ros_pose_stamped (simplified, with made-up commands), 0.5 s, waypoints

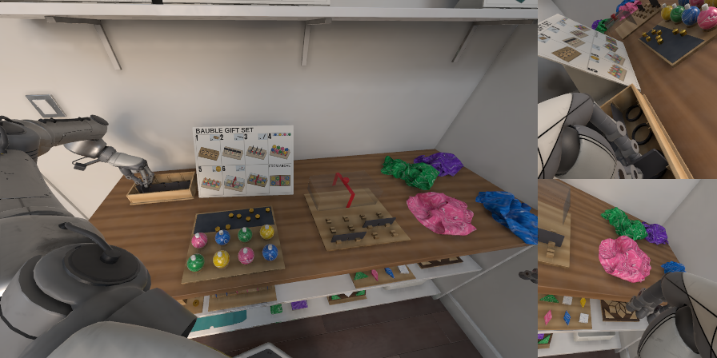R 478 -399 959, 0 0 -100, 100 0 0, 104, tips 9 -10 133, 25 112 135, 6 113 135, -11 113 131. L 395 769 875, 5 -4 -100, -62 78 -6, 0, tips 17 -43 134, 26 -56 135, 7 -58 135, -11 -47 60. Base. Head 27 40. Camera 129 40 1376, 68 35 -64, 46 -89 0
right_pose: {position: {x: 0.4776, y: -0.3994, z: 0.9589}, orientation: {x: 0.707, y: 0.707, z: -0.002, w: 0.000}}
right_gripper: {position: 0.1037}
right_thumb: {thumb_x: 0.0088, thumb_y: -0.0100, thumb_z: 0.1331}
right_index: {index_x: 0.0249, index_y: 0.1123, index_z: 0.1349}
right_middle: {middle_x: 0.0065, middle_y: 0.1127, middle_z: 0.1353}
right_ring: {ring_x: -0.0114, ring_y: 0.1131, ring_z: 0.1313}
left_pose: {position: {x: 0.3954, y: 0.7686, z: 0.8753}, orientation: {x: -0.330, y: 0.944, z: -0.025, w: 0.017}}
left_gripper: {position: 0.0000}
left_thumb: {thumb_x: 0.0173, thumb_y: -0.0430, thumb_z: 0.1341}
left_index: {index_x: 0.0264, index_y: -0.0564, index_z: 0.1354}
left_middle: {middle_x: 0.0068, middle_y: -0.0580, middle_z: 0.1346}
left_ring: {ring_x: -0.0110, ring_y: -0.0467, ring_z: 0.0603}
base: {forward: 0.0000, left: 0.0000, turn_left: 0.000}
head: {pan: 0.475, tilt: 0.695}

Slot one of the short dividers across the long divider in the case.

right_pose: {position: {x: 0.4775, y: -0.3993, z: 0.9590}, orientation: {x: 0.707, y: 0.707, z: -0.001, w: 0.000}}
right_thumb: {thumb_x: 0.0088, thumb_y: -0.0099, thumb_z: 0.1331}
right_index: {index_x: 0.0249, index_y: 0.1122, index_z: 0.1349}
right_ring: {ring_x: -0.0114, ring_y: 0.1130, ring_z: 0.1314}
left_pose: {position: {x: 0.3968, y: 0.7695, z: 0.8440}, orientation: {x: -0.330, y: 0.944, z: -0.025, w: 0.017}}
left_thumb: {thumb_x: 0.0193, thumb_y: -0.0599, thumb_z: 0.1280}
left_index: {index_x: 0.0229, index_y: -0.0459, index_z: 0.1313}
left_middle: {middle_x: 0.0065, middle_y: -0.0524, middle_z: 0.1320}
left_ring: {ring_x: -0.0110, ring_y: -0.0468, ring_z: 0.0603}
